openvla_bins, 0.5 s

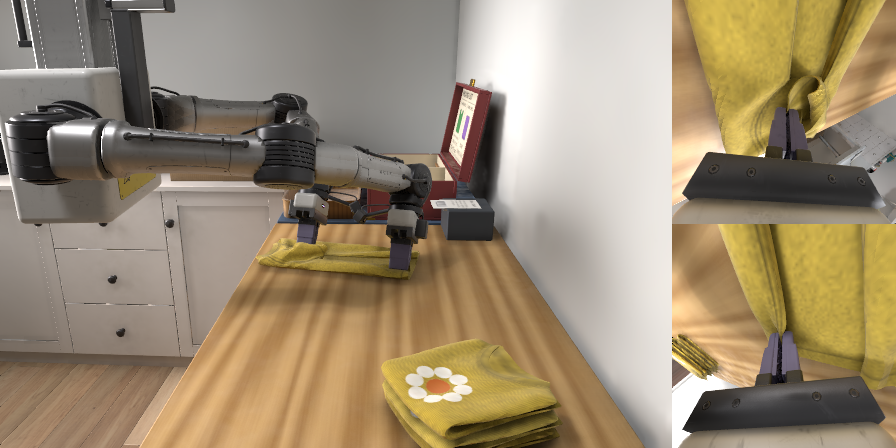R 129 81 1061, -13 98 -15, 28 18 94, 2. L -67 42 1169, -14 98 -16, -28 -19 -94, 2. Base. Camera 427, -1 -95 -31

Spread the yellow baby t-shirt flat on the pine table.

128 129 129 138 129 125 7 130 130 132 138 129 124 5 128 128 128
